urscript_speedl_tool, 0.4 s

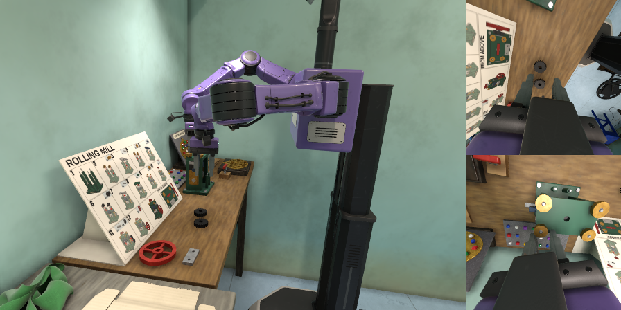R -172 281 1154, 1 100 0, 13 0 -99, 27. L -88 301 893, 0 100 1, 100 0 -1, 40. Base. Camera 452, 1 25 97, 100 -4 0

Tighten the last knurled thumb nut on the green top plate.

speedl(in_tool([0.040, -0.026, -0.001, 0.00, 0.00, 0.00]), a=5) # right
rq_move(183) # right
speedl(in_tool([0.000, 0.000, 0.000, 0.00, 0.00, 0.00]), a=5) # left
rq_move(146) # left
set_base([0.001, 0.000, -0.002])
